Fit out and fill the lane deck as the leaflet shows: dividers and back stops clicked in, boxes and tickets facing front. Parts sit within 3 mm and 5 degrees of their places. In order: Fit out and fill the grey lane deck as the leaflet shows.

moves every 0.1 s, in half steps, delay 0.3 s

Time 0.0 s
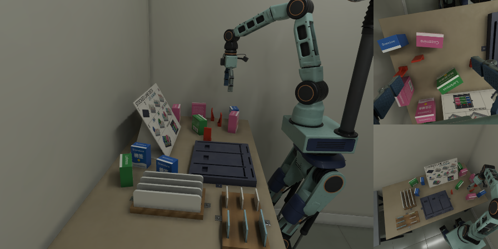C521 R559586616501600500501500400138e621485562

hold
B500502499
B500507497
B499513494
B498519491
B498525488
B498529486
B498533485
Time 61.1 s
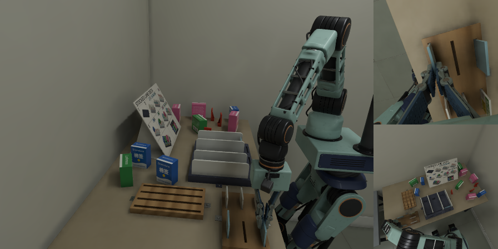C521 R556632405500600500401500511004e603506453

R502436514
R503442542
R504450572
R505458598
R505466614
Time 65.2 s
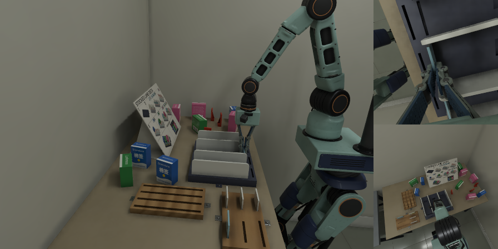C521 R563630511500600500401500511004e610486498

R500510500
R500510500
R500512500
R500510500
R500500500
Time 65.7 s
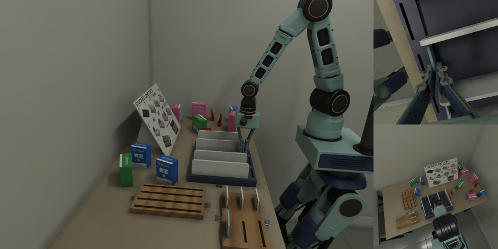C521 R563633511500600500401500511004e606487498

hold
hold
hold
hold
hold
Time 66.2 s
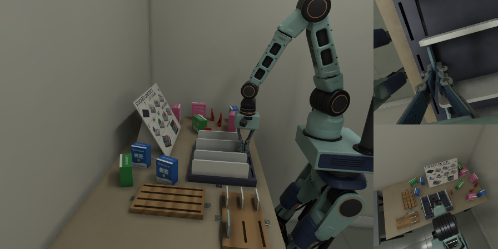C521 R563633511500600500401500511004e606488498

R500500500500500500511
hold
hold
hold
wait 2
R500484500
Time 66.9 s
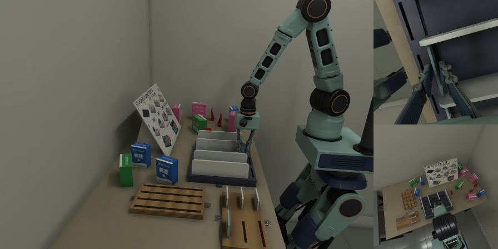C521 R563633511500600500401500511017e606488498

R500466500
R500446498
R499436492
R490442465
R478456434
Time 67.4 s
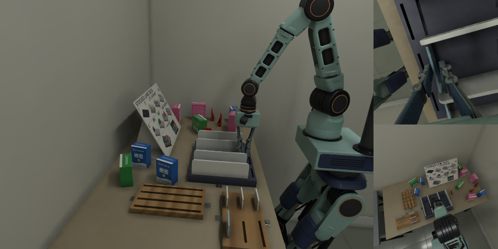C521 R563628511500600500401500511017e613485498

R469478405
R465498389
R464508381
R464508381
R464508383
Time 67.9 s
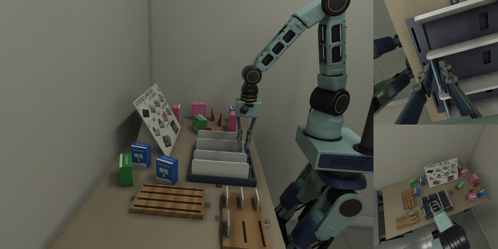C521 R558617495500600501401500511017e618484495

R464508383
R464508381
R464508381
R464508383498500500500
R464508383
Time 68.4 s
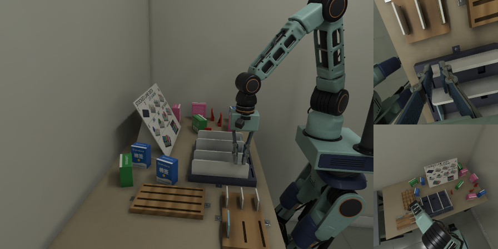C521 R548619463500600502401500511017e609490480

R464508383
R465508385
R465508389
R468508395496500500500
R474506416
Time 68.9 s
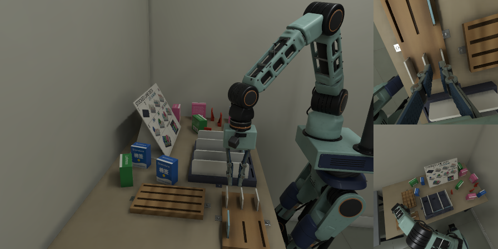C521 R539621431501600502401500512017e600501463

R481504442
R490502469
R496500486
R498500496
hold
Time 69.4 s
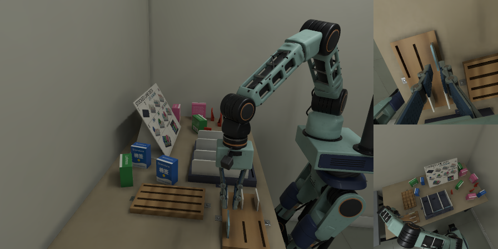C521 R532622409501600501401500511017e595512453

hold
hold
R500512502
R500526502
R500542500
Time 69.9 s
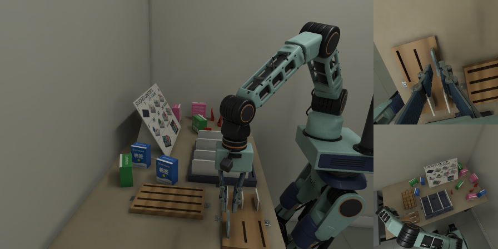C521 R531623408500600500401500512017e595512453

R500550500
R500548500
R500538500
R500522500
R500510500
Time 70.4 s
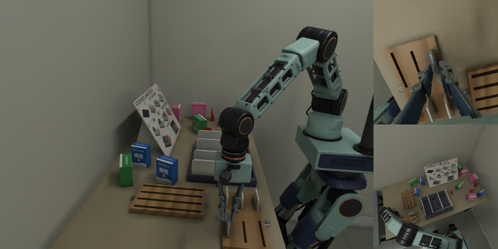C521 R531633408500600500401500512017e592517450

hold
hold
R500500500500500500483
hold
hold
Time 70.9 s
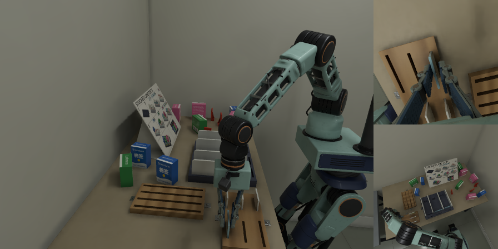C521 R531636408500600500401500511017e591518450

hold
hold
hold
hold
hold
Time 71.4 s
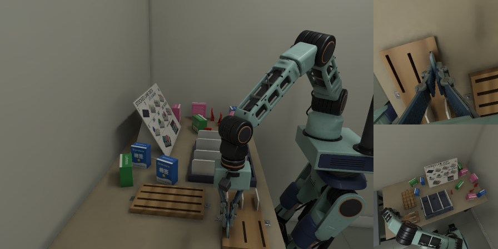C521 R531636408500600500401500511004e591518450

R500484500
R500468500
R500452500
R502444504
R509440527
R520442554
R530444581
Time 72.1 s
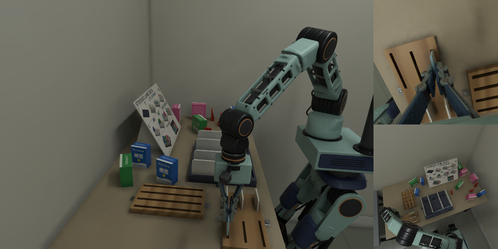C521 R531629408500600500401500512004e594513452

R536450599502500500500
R539452608
R539452608
R539454608
R541454608
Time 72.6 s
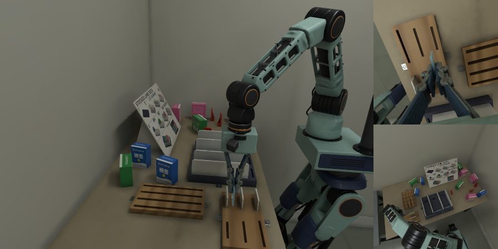C521 R538614427499600499401499512004e605496468

R539452606
R539452606
R539454608
R539454606
R533460595
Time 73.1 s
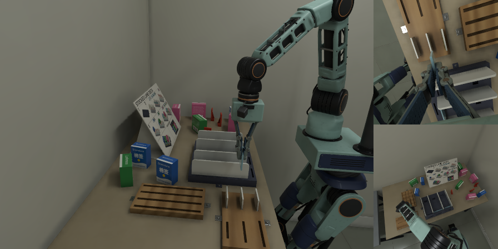C521 R549601456499600499401499512004e620484488

R527474577
R521508558
R513544541
R507572521
R501584508
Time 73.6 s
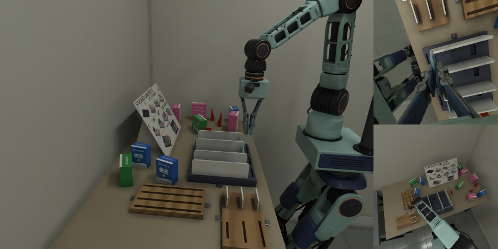C521 R558592481500600499401500512004e633481502

R500582502
R500576500
R500572500
R500568500500500502500
R500558500
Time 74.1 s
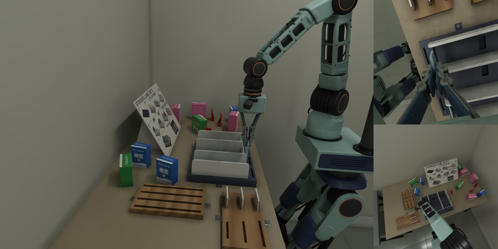C521 R560612485501600500401501512004e622483495

R500542502
R500524502
R500510500
hold
hold
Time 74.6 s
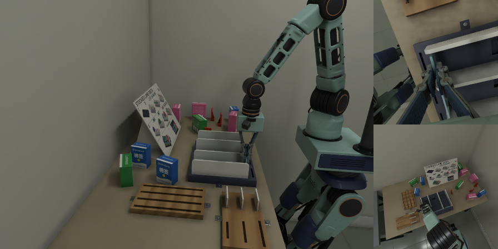C521 R560627485500600501401500511004e612487489

hold
R502502500
R502506502
R502510502
R502512502
R502512502
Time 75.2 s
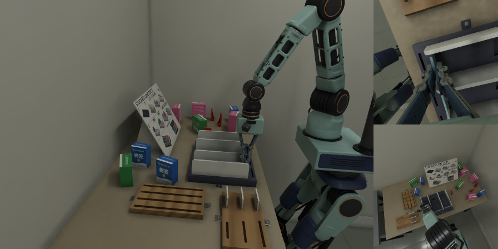C521 R560628485500600500401500511004e611487489

R500510500
R500510500
R500512500
R500512500
R500512500
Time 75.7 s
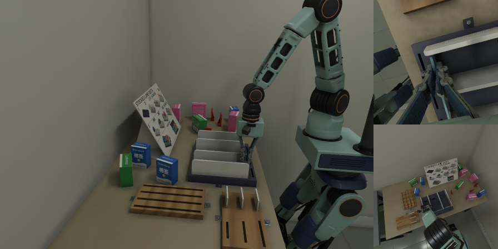C521 R560631485500600500401500511004e608488488

R500510500
R500500500
hold
hold
hold
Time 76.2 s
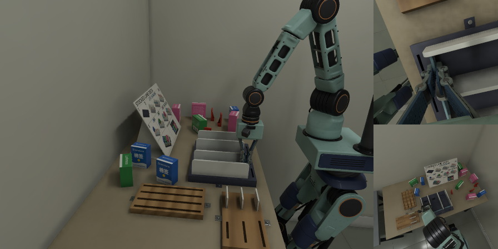C521 R560633485500600500401500511004e607489487

hold
hold
R500500500500500500511
hold
hold
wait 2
